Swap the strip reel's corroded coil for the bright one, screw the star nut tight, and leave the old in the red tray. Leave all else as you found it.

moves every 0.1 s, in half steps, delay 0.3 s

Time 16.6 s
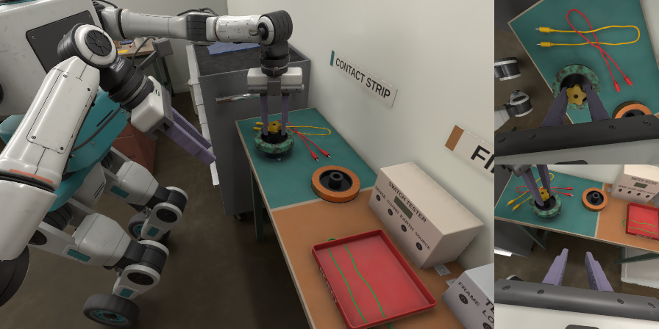C540 R474584359550585515529500404039e422560284 L512604405500600500600500499037e463546461

L500500500500394500500
L500500500500394500500
L500500500500394500500
L500500500500396500500
L500500500500396500500e498514494
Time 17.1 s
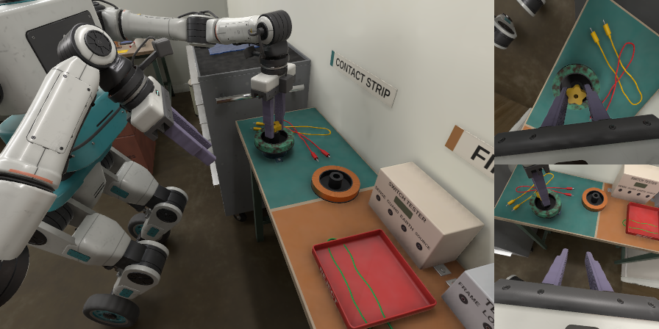C540 R474584359550585515529500404039e422560283 L512604405500600500554500584037e463547461

L500500500501394502500
L500500500501394502500
L500500500501396502500
L500500500500396500500
L500500500500394500500
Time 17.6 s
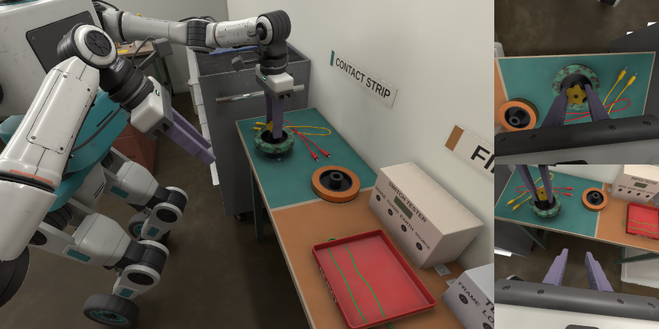C540 R474584359550585515529500404039e422560284 L512603405500600500458500591037e462550461

L500500500501394502500
L500500500501394502500
L500500500500394500500e497516488
L500500500500420500500
L500500500501462502500
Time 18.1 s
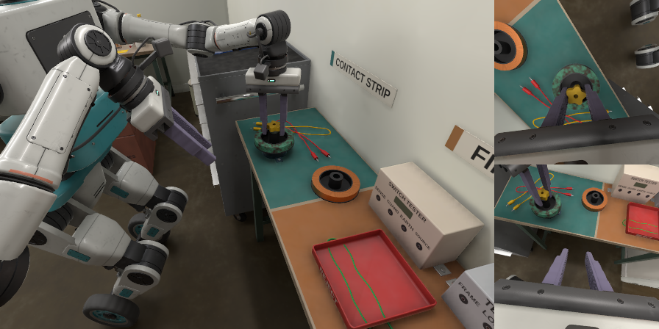C540 R474584359550585515529500404039e422560284 L512603405500600500401500513037e462553459

hold
hold
L500500500500500500513
hold
hold
hold
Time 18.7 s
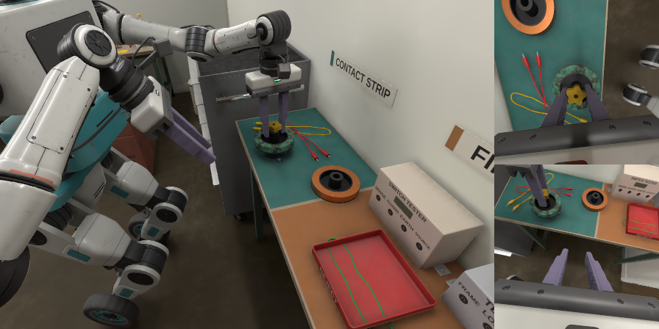C540 R474584359550585515529500404039e422560284 L512603405500600500406500466037e461555457

L500500500500508500500
L500500500500546500500
L502500501500584500500
L502500501500602500500
L500500500498604501500
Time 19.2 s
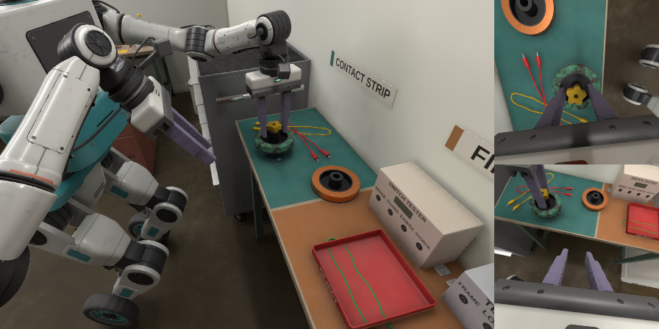C540 R474584359550585515529500404039e422560284 L512603405500600500405500468050e461555457

L500498500500604500500
L500500500500606500500
L500500500500606500500
L500500500500604500500
L500500500500604500500
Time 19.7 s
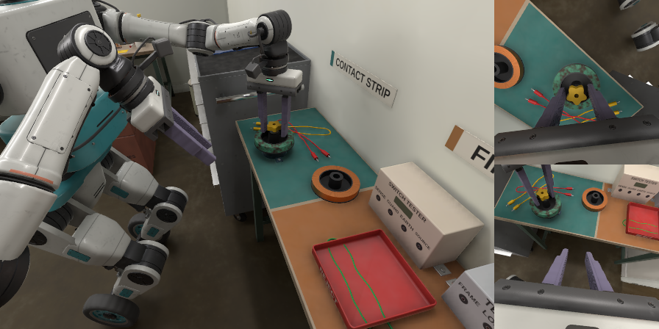C540 R474584359550585515529500404039e422560284 L512603405500600500417500556050e462551459

L500500500500604500500
L500498500500604500500e501496502
L500500500500606500500
L499502498500606500500
L500500500500604500500
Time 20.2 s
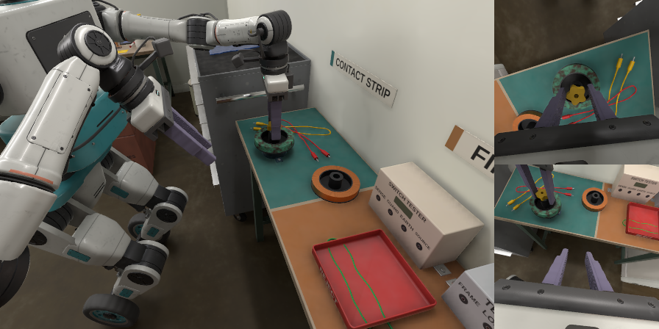C540 R474584359550585515529500404039e422560284 L512603405500600500503500600050e463548461

L500500500499604502500
L500498500500604500500
L500500500500606500500
L500500500500606500500
L500500500500604500500
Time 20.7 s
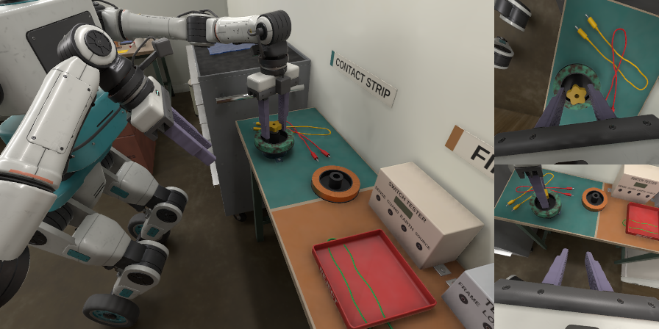C540 R474584359550585515529500404039e422560284 L512603405500600500586500551050e463546461

L500498500500604500500
L500500500500604500500
L500500500500604500500
L500500500501606502500
L500500500501606502500e498504499
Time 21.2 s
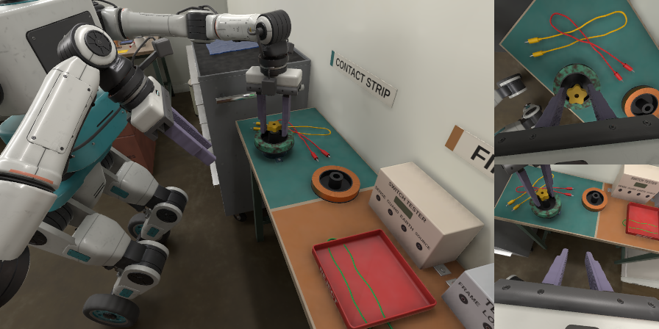C540 R474584359550585515529500404039e422560284 L512603405500600500589500454050e463544462

L500500500500604500500
L500500500500604500500
L502500501500604500500
L502500501500598500500
L501500502500560500500
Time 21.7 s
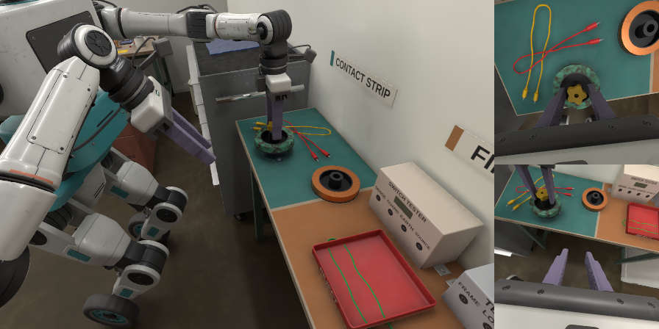C540 R474584359550585515529500404039e422560284 L512603405500600500508500400050e463543462

L500500500500520500500
L500500500
L500500500500500500460
L500500500500500500460
L500500500500500500460
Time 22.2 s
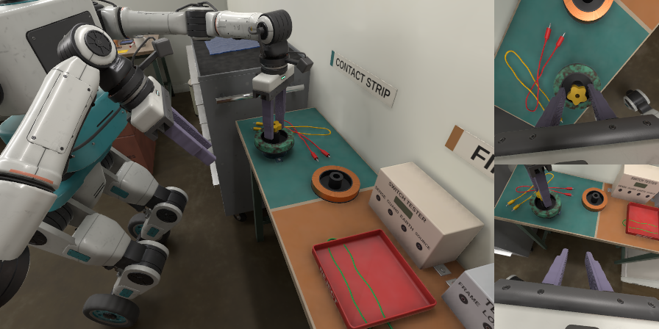C540 R474584359550585515529500404039e422560284 L512603405500600500444500417050e464542462

hold
hold
L500500500500500500462
L500500500500492500500
L500500500500454500500
L498500501500416500500
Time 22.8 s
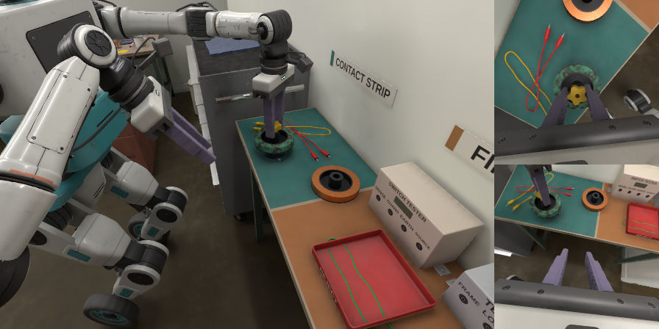C540 R474584359550585515529500404039e422560284 L512603405500600500444500417037e464542462

L498500501500398500500
L498500501500396500500
L498500501500396500500
L498500501500394500500
L498500499500394500500
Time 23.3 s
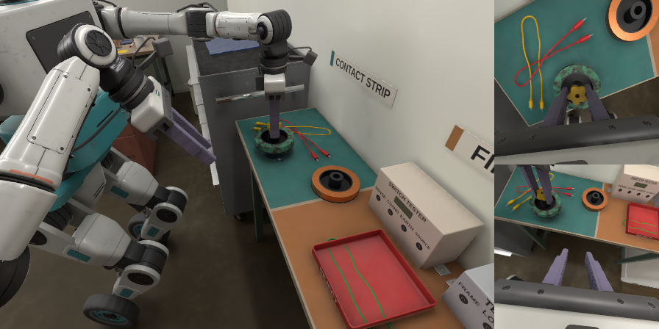C540 R474584359550585515529500404039e422560284 L512603405500600500505500400037e463543463

L498500499500396500500
L499500498500396500500
L499500498500394500500e498514494
L499500498500394500500
L499500498500396500500
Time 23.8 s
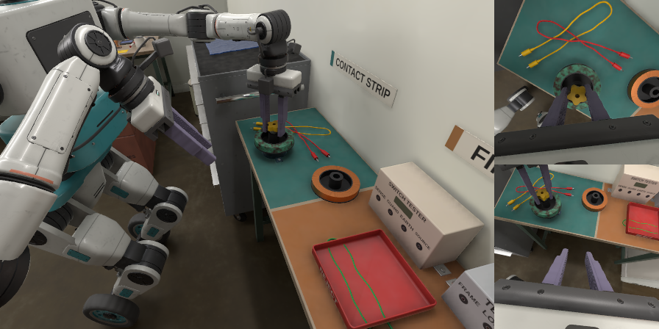C540 R474584359550585515529500404039e422560284 L512603405500600500587500451037e463544463

L499500498500396500500
L500500500500396500500
L500500500500394500500
L502500499500394500500
L502500499500396500500
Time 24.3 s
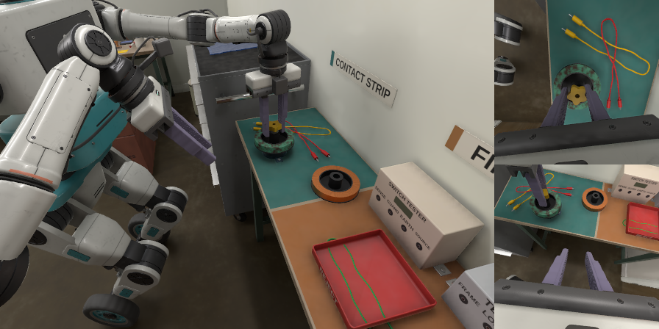C540 R474584359550585515529500404039e422560283 L512603405500600500588500547037e463546462

L502500499500396500500
L502500499500394500500
L502500499500394500500
L502498499500396500500e498514492
L502498501500396500500
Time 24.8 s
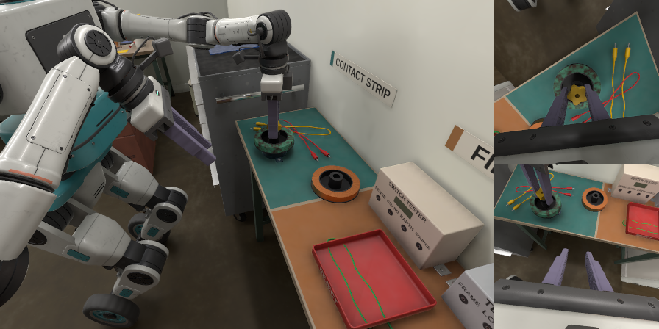C540 R474584359550585515529500404039e422560283 L512603405500600500497500600037e463548460

L502496501500394500500
L501496502500394500500
L501496502500396500500
L501494502500396500500
L501494502500394500500
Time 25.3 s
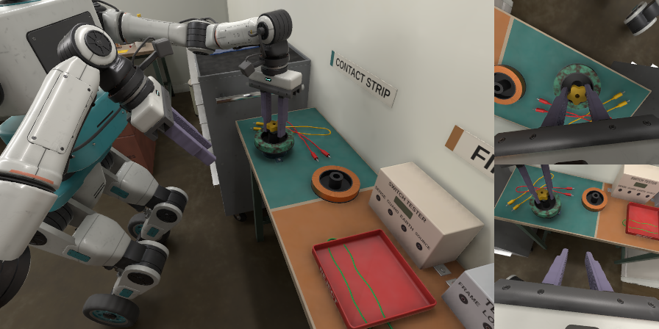C540 R474584359550585515529500404039e423560284 L512603405500600500419500559037e462551459

L501494502500402500500
L501494502500440500500
L500494500500480500500
hold
hold
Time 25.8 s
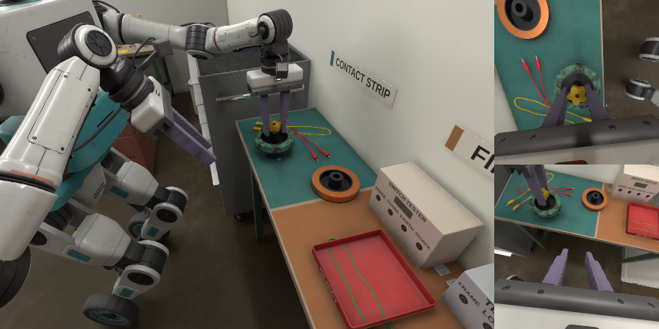C540 R474584359550585515529500404039e423560284 L512603405500600500405500467037e462554458

L500500500500500500500
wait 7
L500500500500500500513
hold
hold
hold
hold
hold
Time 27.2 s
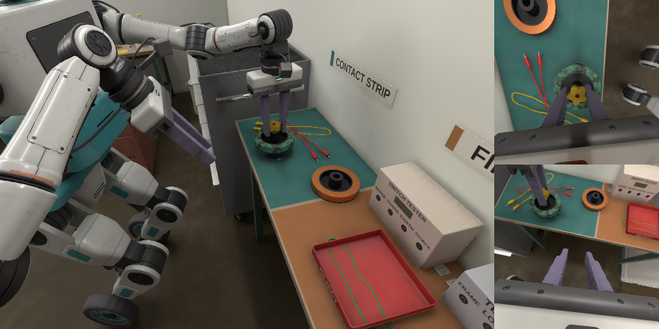C540 R474584359550585515529500404039e423560284 L512603405500600500406500466041e462554458

L500500500500510500500
L498498501500550500500
L498498501500588500500
L498500501500602500500
L498502499500604500500
L500502500500606500500
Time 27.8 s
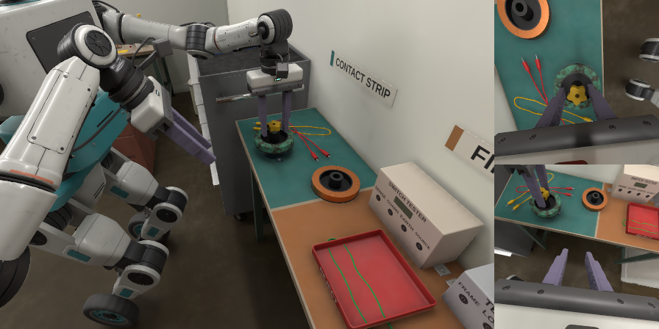C540 R474584359550585515529500404039e423560284 L512603405500600500402500482050e462553458

L500500500500606500500
L500500500498604501500
L500500500498604501500
L500500500500604500500
L500498500500606500500
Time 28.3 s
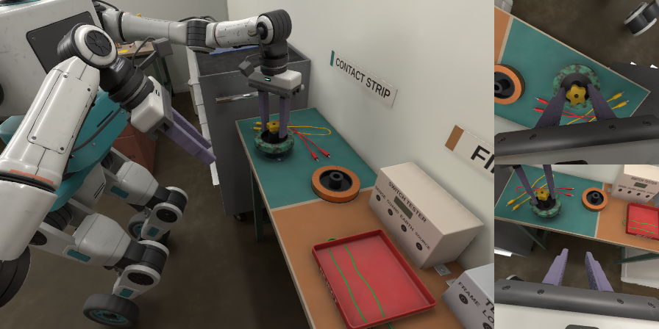C540 R474584359550585515529500404039e423560284 L512603405500600500432500573050e463550460

L500500500500606500500
L500500500500604500500
L502500499500604500500
L500500500498604501500e501500502
L500500500498604501500
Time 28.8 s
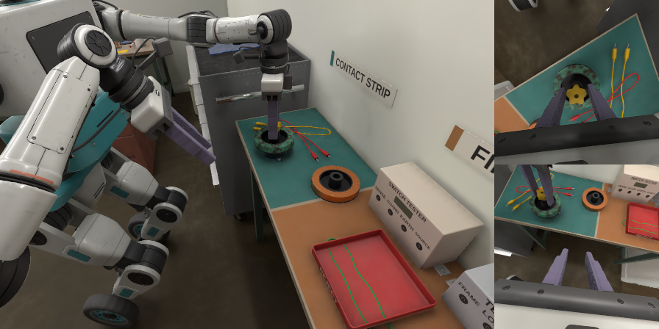C540 R474584359550585515529500404039e423560284 L512603405500600500526500597050e463547461

L500500500500606500500
L500500500500606500500
L500500500500604500500
L500500500500604500500
L500500500500604500500
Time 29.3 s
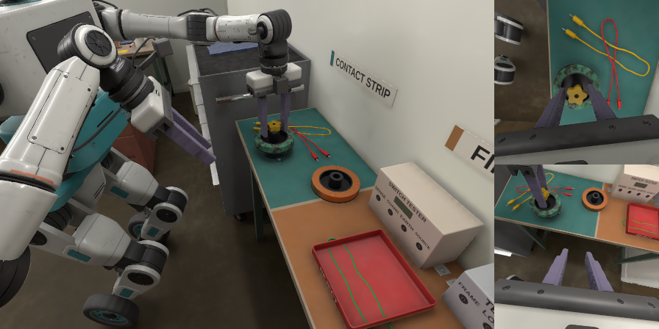C540 R474584359550585515529500404039e423560284 L512603405500600500598500520050e463545462

L500500500500604500500
L500500500500606500500
L500500500500606500500
L500500500500604500500
L500498500500604500500
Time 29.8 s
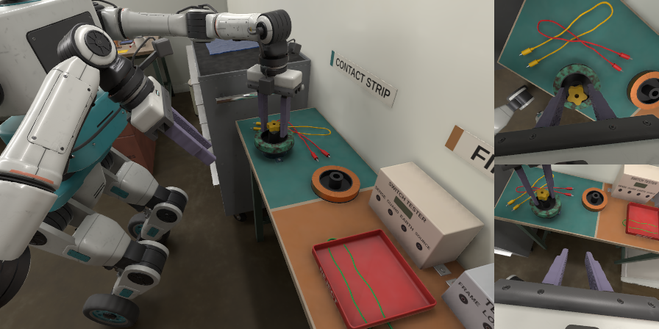C540 R474584359550585515529500404039e423560284 L512603405500600500577500436050e463543462

L500500500500606500500
L499500498500606500500
L498500499500594500500
L499500498500556500500
L500500500
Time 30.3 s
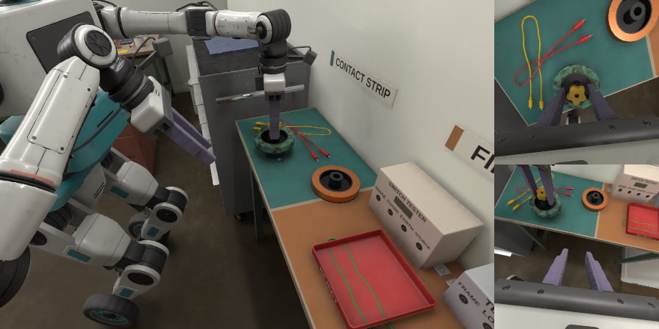C540 R474584359550585515529500404039e423560284 L512603405500600500476500403050e464541463

hold
L500500500500500500460
L500500500500500500460
L500500500500498500460
hold
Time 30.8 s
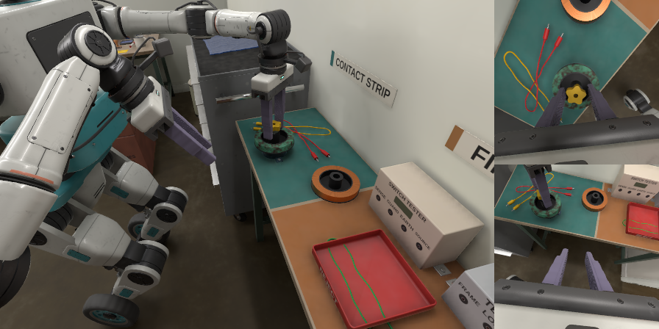C540 R474584359550585515529500404039e423560284 L511603405500600500444500417050e464541463

L500500500500500500462
hold
L500500500500490500500
L500500500500452500500
L502500499500414500500e499512496
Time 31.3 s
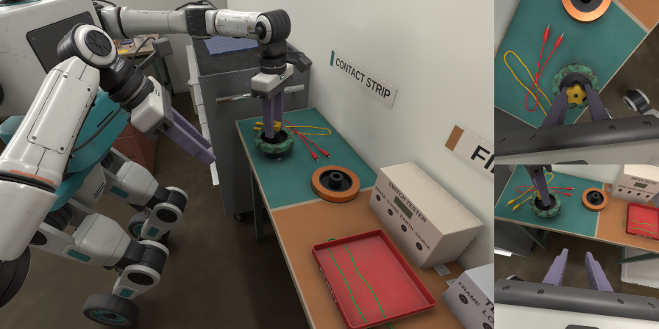C540 R474584359550585515529500404039e423560284 L512603405500600500444500417037e464541463

L502500499500398500500
L502500499500394500500
L502500501501394502500
L502500501500396500500
L501500502500396500500
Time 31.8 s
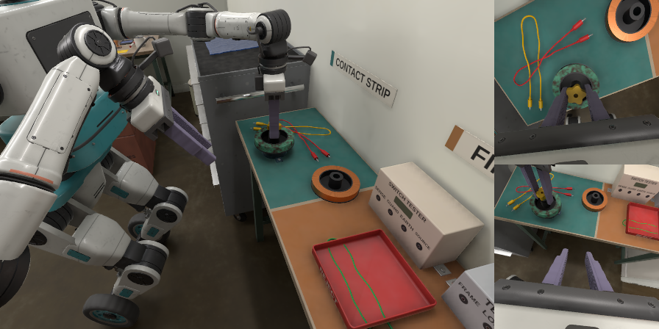C540 R474584359550585515529500404039e423560284 L512603405500600500506500400037e463543462

L501500502501394502500
L501500502500394500500
L501500502500396500500
L501500502500396500500
L499500502500394500500
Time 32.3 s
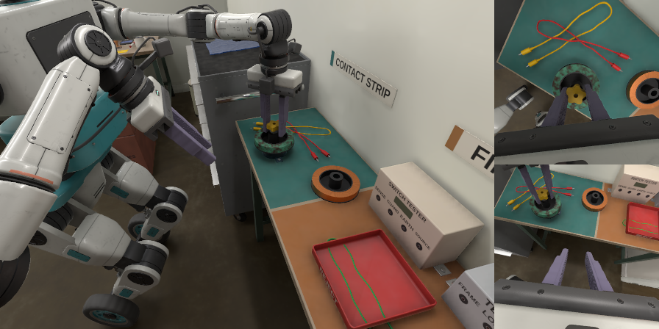C540 R474584359550585515529500404039e423560284 L512603405500600500588500452037e463544462

L499500502500394500500
L499500502500396500500
L499500502500396500500e498516499
L499500502500394500500
L497500503500394500500
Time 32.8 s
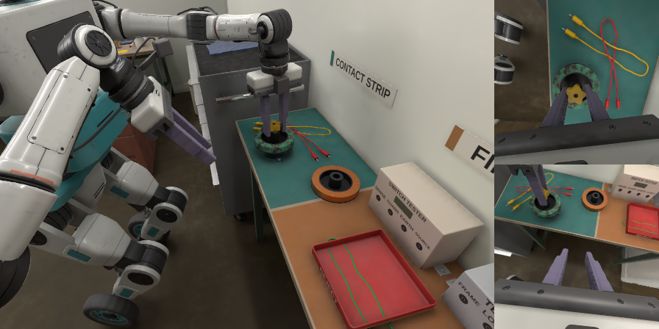C540 R474584359550585515529500404039e423560284 L512603405500600500587500549037e463545461

L496500501500396500500
L496500501500396500500
L496500501500396500500
L496498501500396500500
L496498499500394500500
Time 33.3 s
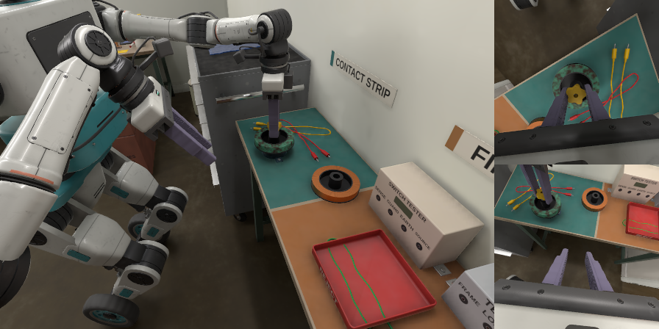C540 R474584359550585515529500404039e423560284 L512603405500600500505500600037e463548461

L498496499500394500500
L498496499500396500500
L498498499500396500500
L499498498500396500500e497514490
L499498498501396502500
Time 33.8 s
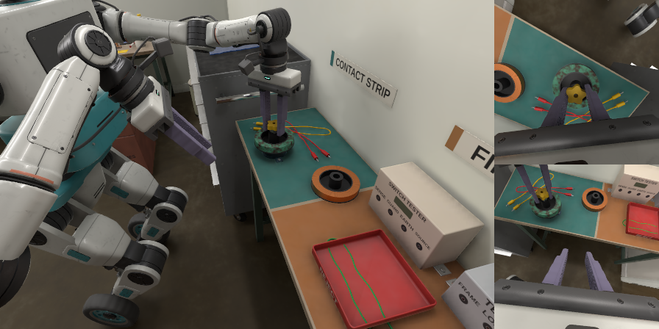C540 R474584359550585515529500404039e423560284 L512602405500600500418500557037e463550461

L500500500501404502500
L500500500500444500500
hold
L500498500500498500500
hold
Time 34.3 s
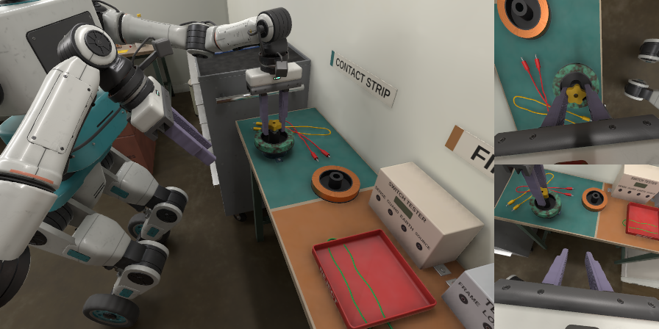C540 R474584359550585515529500404039e423560284 L511602405500600500406500467037e462553458

hold
L499490498
R503500503 L499480498
R512502515500498500500 L500472500
R525504531501496498500 L501464504499500498500
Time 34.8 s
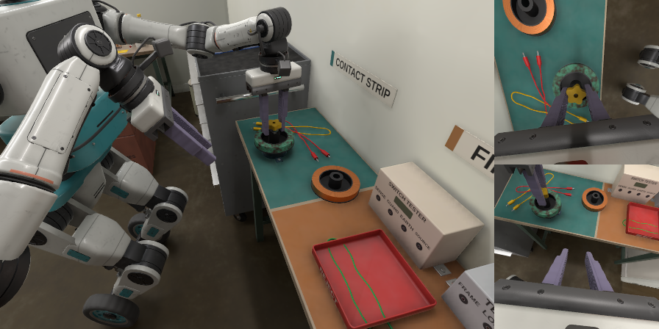C540 R474584359550585515529500404039e423560284 L511602405500600500406500466037e462553458

R543504553501496496500 L504448515500504494500
R557506568501494496500 L508438531500508485500
R564506576501492496500 L511442551500510477500
R567506580502492493500 L513450565501514471500
R567506582502494493500 L514458569500516469500
